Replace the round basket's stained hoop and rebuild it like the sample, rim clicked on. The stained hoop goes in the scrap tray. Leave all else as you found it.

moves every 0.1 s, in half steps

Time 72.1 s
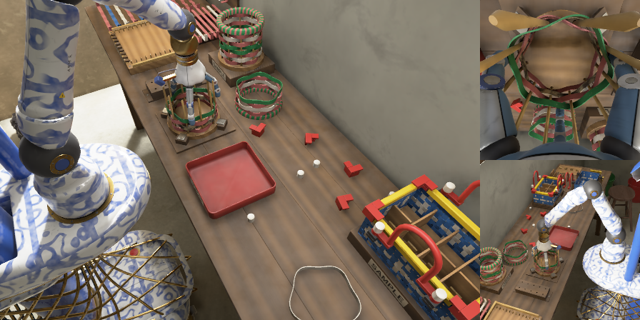C551 R458672445501600501501499600142t500412643i575543644m437536647e421558391

Ri502502499m510494500
Rm510495500
Rt500502501i499500500m500500499
Rt500522508i483490507m515491501
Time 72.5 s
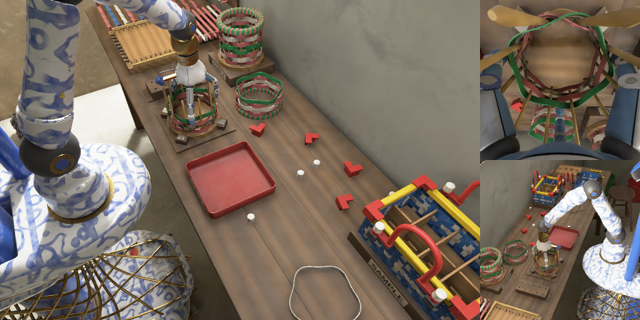C551 R458672445501600501501499600142t500411642i576544643m444532646e421558391

Rt500535509i465480509m532482498
Rt500544507i452472506m545474492
Rt500540505i452471505m546474491
Rm545475491
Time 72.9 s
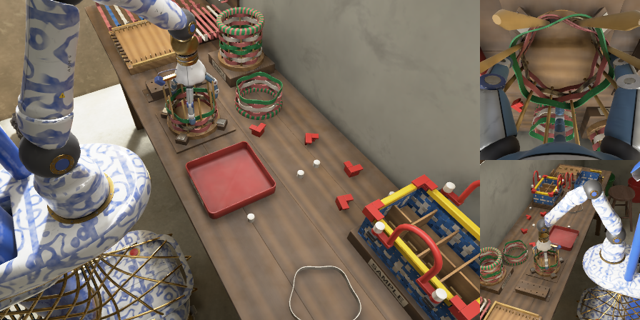C551 R458672444501600501501499600136t500420646i572544644m445531647e421558391

Rt500538505i453470505m546476491
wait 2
R501496501503500500500
R504492502
R504486502
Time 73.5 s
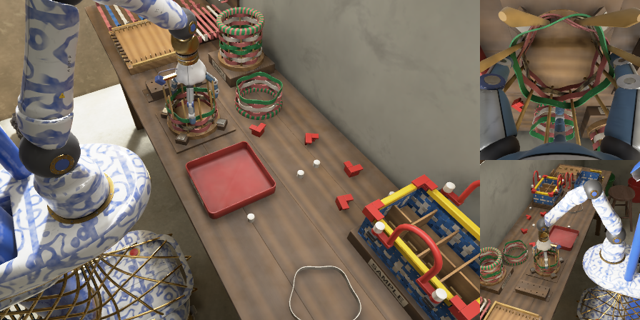C551 R458671444501600501502499600136t500419646i573544644m445531647e421558391

R501482501m546477491
R501484501503500497500
Rt500537505m546480491
hold
hold
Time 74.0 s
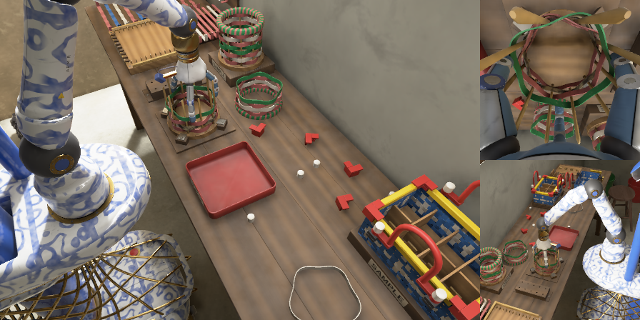C551 R458669444500600501502499600136t500419646i573544644m446530647e421557390

R501488501500500494500
R501480501499500493500m547481491
R500474500
R500472500
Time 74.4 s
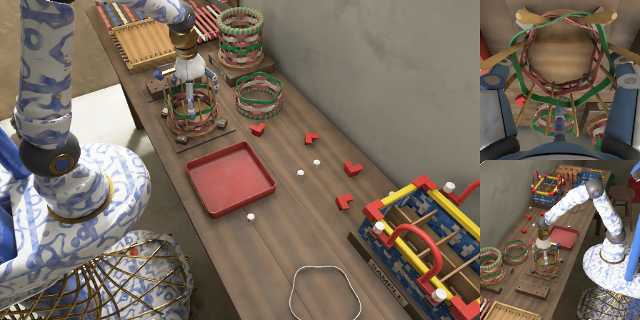C551 R458667444502600500502500600136t500420646i574543644m447530648e419556389

R500472500
R500464500i451471506m546482490
R500464500
R499472501
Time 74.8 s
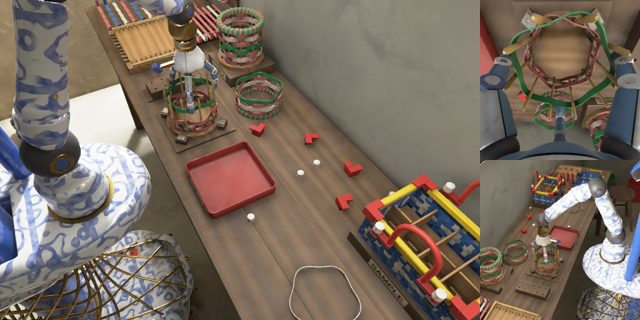C551 R459661444502600500502500600136t500420647i574543644m447531648e417555387

R499482501
Rt500536505i449471506
hold
hold
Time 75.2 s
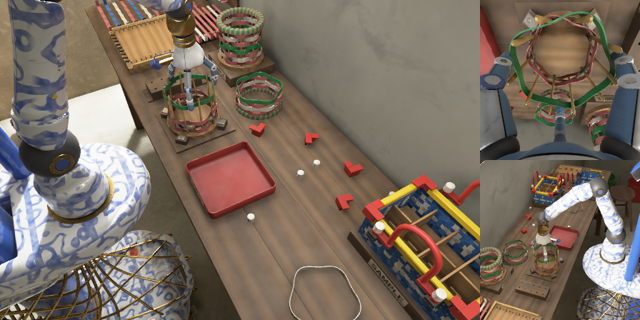C551 R458659445503600500502500600136t500420647i574543644m447531648e416555386

R501496499499498501500
R503492497496498504500t500535505m547482490
R501484499
R500478500499500501500
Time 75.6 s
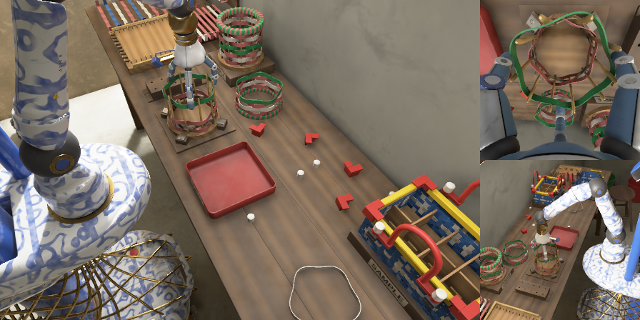C551 R459657444501600498501502600136t500420647i575543644m447532648e417555387

R500476500t501534505i447471506
R500474500
R499470499
R499470499
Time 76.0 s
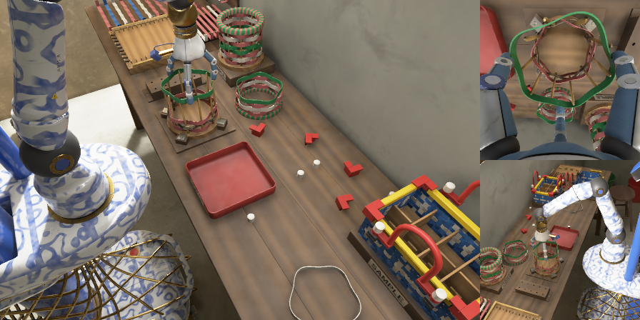C551 R459652444500600497502503600136t500420647i574544644m447532648e416554386

R499468499
R501470499t501533504i446470505m547482490
hold
R500498500t501532505
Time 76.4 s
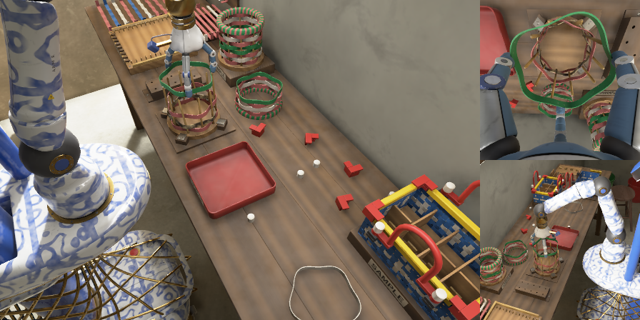C551 R459647444501600498501502600136t500421647i574544644m447532648e414553384

hold
hold
R521500508t501529505i448472506m544484492
R544500519t501525505i452474507m540487494
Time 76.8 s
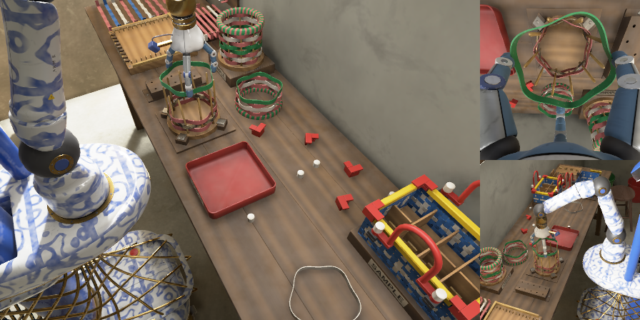C551 R460647445501600498501502600136t500421647i574544644m447532648e415554385

R569500529501500499500t501521505i455476508m537489495
R586502536t501519504i458478508m535490496
R597502539501498499500t501518504i459479508m534491496
R600500542503498497500t502517504i460479508m533492497
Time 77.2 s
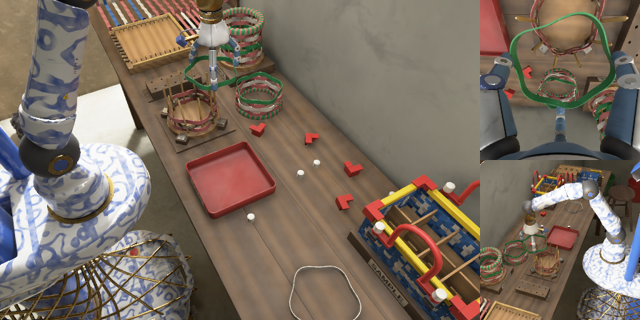C551 R478647453501600498501502600137t500420647i574544644m447532648e427561393

R600500542t502516504i461480508m532492497
R597502542503498497500t502515504m531493498
R596512540t502515504i462480509
R593528537t502514504
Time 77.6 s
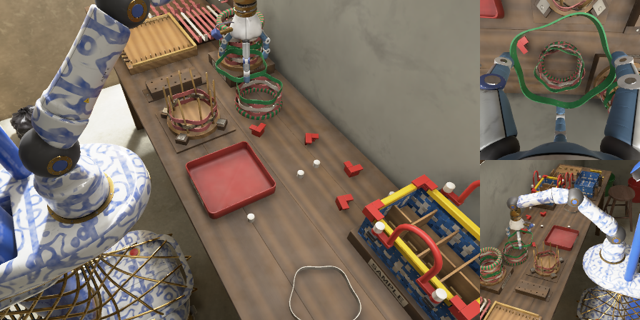C551 R500648462501600499500501600137t500420647i574544644m447532648e442577404

R572558529503500497500t502514504
R546582521t502514504i462481509m530494498
R522582510t502514504
R508572503t502514504
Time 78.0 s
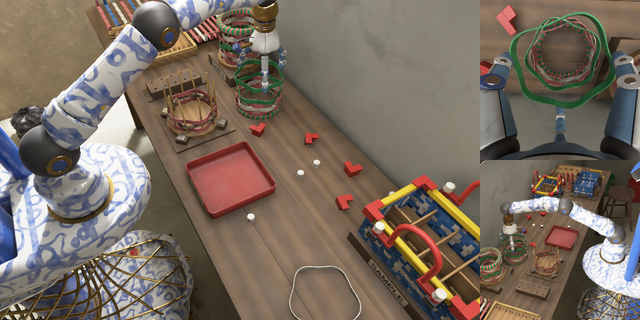C551 R511664466502600500500500600137t500419647i574544644m447532648e451592410

R501550501t502514504
R500530500t502514504
R500512500t502514504
Rt502514504
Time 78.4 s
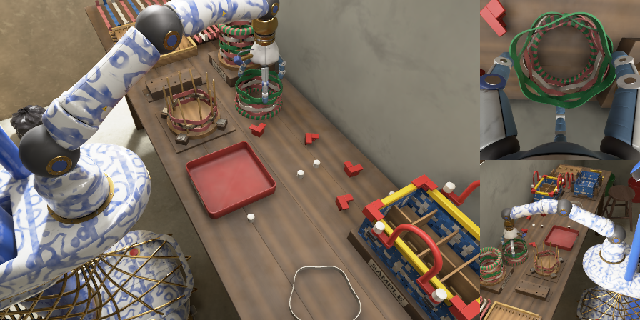C551 R511671466502600500500500600137t500419647i574544644m447532648e452593410

Rt502514504
Rt502514504
Rt501510503i472486508m523495499
Rt501503501i491495504m508498500
R500502500501498499500t500499500i501500500m499500500
Rt500499500i501501499m499501500
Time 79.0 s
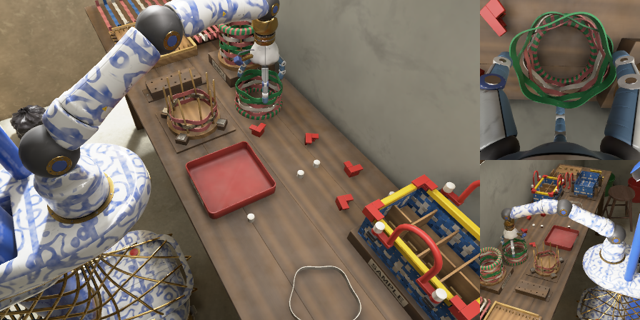C551 R511671466502600501499499600141t500418646i576545643m445533647e452593410

R500498500500500500500t500498500i501501499m499501500
R500486500t500498500i501501499m499502500
R500466500t500495498i504502497m493504500
R499440499t500491494i509504492m481510497
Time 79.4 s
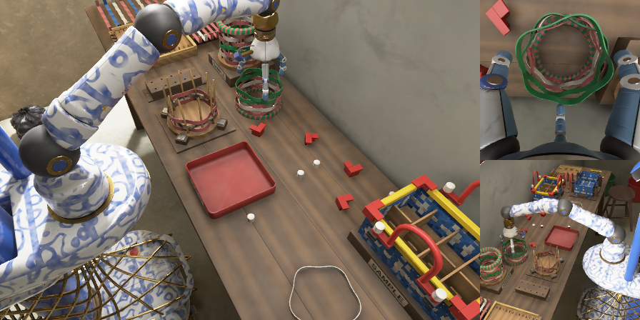C551 R511666466502600501499499600142t500414645i579547641m441535648e452592410

R494420497500502500500t500487491i514507490m474514491
R478412490500508500500t500491494i510505493
R456416481500516500500i505502497
R429440469500524500500i499499500m495502496
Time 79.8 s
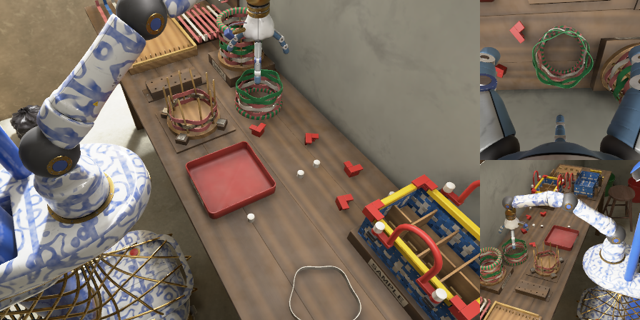C551 R504648463503600501508499600142t500403638i590552633m418548639e446582406

R413468463500530503500i497498502
R403486458500534503500t500501500i496497503
R403496455499534501500i496497503
R400500455500534503500i496497503
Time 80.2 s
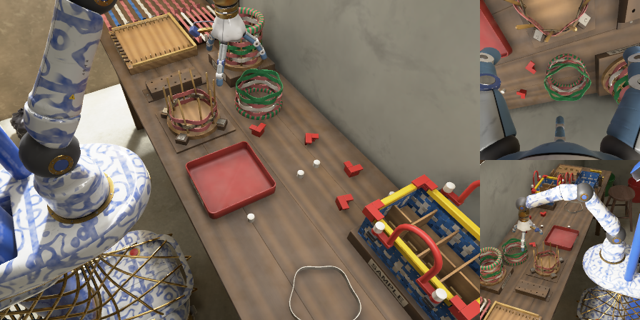C551 R483645454503600500533499594142t500404638i585549636m417548638e430564396

R402500457498534504500
R403500458498534504500
R407502460500532503500
R427500466499526501500
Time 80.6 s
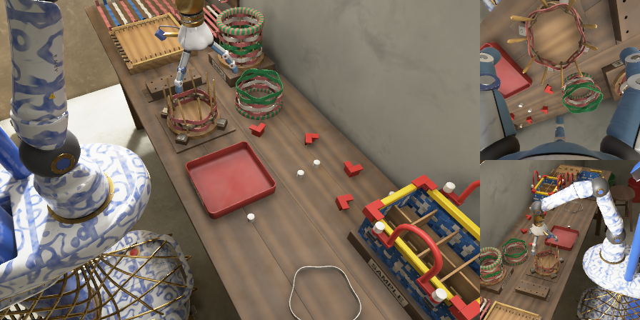C551 R463645445502600500555499583142t500404638i584548637m417548638e415554386

R450500478497518503500
R475502490
hold
R500500500500500500500
hold
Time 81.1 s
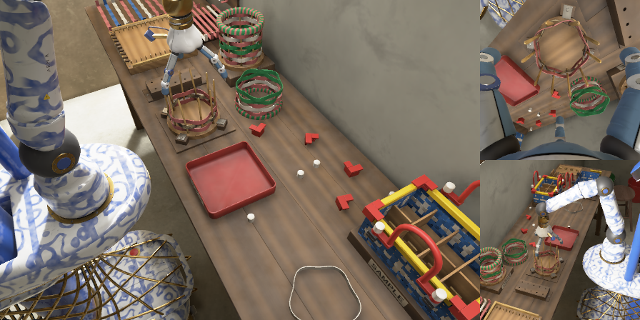C551 R458645443502600499560500580142t500404638i584548637m417548638e411552382

hold
R500500508t500503502i498499502m502499502
R498500515t500509506i493496506m507496506
R496502517501500501500t500512508i490494508m511494508
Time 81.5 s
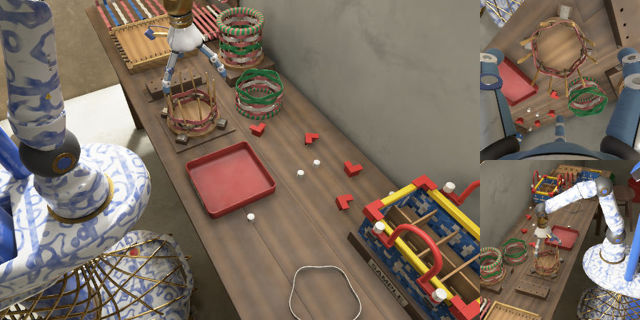C551 R457646445501600499560500580142t500409642i581546640m420546641e412553383

R496502517t500511506i489494507m512493507
R496500517t500510504i488493505m512493505
R496500517t500508501i488494502m511494502
R496502517499500501500i491495501m509495501
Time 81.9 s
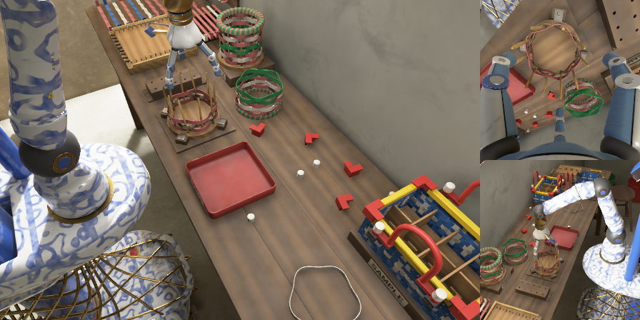C551 R457646448501600499560500580137t500422647i566538647m434538647e413554386

R496502517t500503500i490495500m510494500
R496500517t500504500i490494500m510494500
R495500515t500508500i490494500m510494500
R496502517t500510500i490494500m510494500
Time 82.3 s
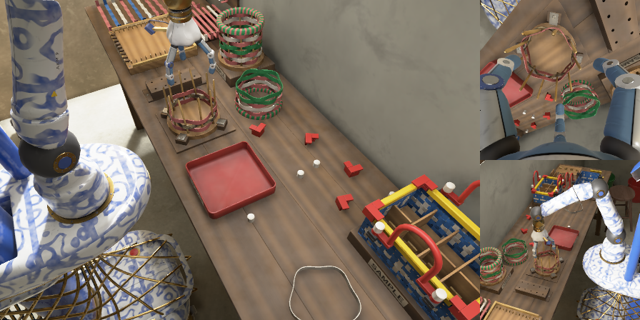C551 R456646452500600499560501580115t500429647i555531647m446531647e414555388

R499502517501500501500t500510500i490494500m510494500
R498502515t500509500i490494500m510494500
R496502517t500508500i490494500m510494500
R496500517t500509500i490494500m510494500
